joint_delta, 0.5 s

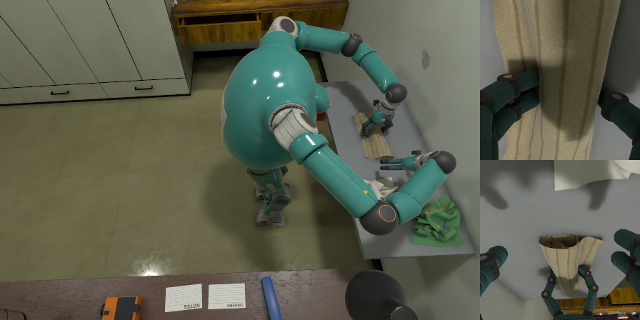R joints 58 68 -52 98 -75 69 35, 459 -209 910, 0 50 -87, -100 0 0, 101, tips 0 -60 145, 12 58 147, -12 58 146. L joints 78 26 -70 87 -106 88 80, 442 -4 849, 0 -1 -100, 99 10 0, 49, tips 0 40 146, 12 -27 147, -12 -27 147. Torso joints 483. Base. Camera -124 -741 1840, -3 53 -85, 100 -2 -5

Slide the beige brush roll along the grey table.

R500500500500500500500499t500500500i500500500m500500500 L500500499500499499500492t500500499i500509499m500508500
